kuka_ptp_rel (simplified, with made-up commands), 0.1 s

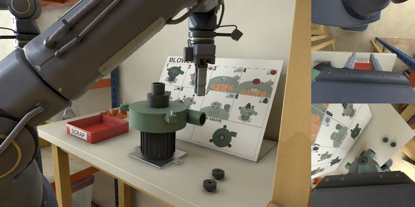R joints 16 43 47 70 -48 89 -105, 553 -190 189, 0 0 -100, -71 -71 0, 26. L joints -19 -9 9 129 -18 70 35, 255 162 180, 0 0 -100, 0 100 0, 42. Torso joints 451. Base. Camera -8 -564 304, 70 68 -23, 69 -72 0

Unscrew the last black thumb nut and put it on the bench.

R: PTP_REL {A1 1.73, A2 -1.59, A3 -2.19, A4 1.13, A5 1.55, A6 -1.83, A7 8.65}
R: GRIP(0.0)
